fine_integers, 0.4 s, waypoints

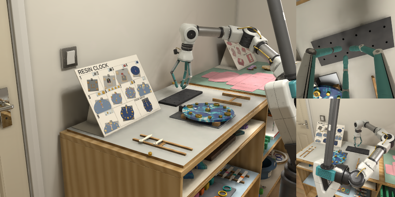R 679 -53 919, 14 1 -99, -68 -73 -11, 24, tips 0 -19 200, 16 9 199, -16 9 199. Base. Camera -316 1467 1418, 60 -74 -30, -78 -63 0
67882,-5345,91854,-28559,11327,-1969,2432,0,-1893,19969,1600,940,19929,-1575,909,19940,0,0,0

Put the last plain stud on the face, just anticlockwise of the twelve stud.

73665,-11786,91490,-24564,17589,-2179,2466,0,-1963,20044,1614,937,19924,-1600,934,19949,-5,11,0
